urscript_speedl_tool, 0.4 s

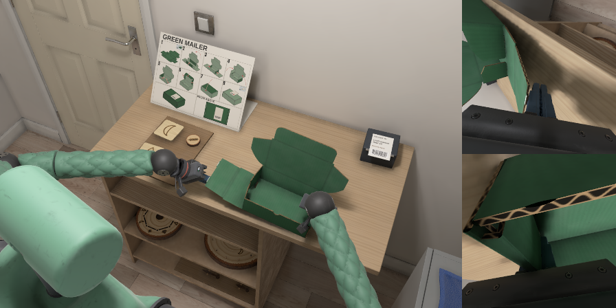R 269 1264 876, 13 83 54, -90 -13 42, 9. L -85 1247 980, 74 67 12, -66 68 31, 2. Base. Camera 2172, -1 75 67, 100 2 0

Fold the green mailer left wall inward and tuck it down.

speedl(in_tool([0.004, 0.007, 0.003, 0.19, 0.00, -0.12]), a=5) # right
rq_move(255) # right
speedl(in_tool([-0.019, -0.183, -0.005, -0.52, 0.00, 0.25]), a=5) # left
rq_move(143) # left
set_base([0.000, 0.000, 0.000])
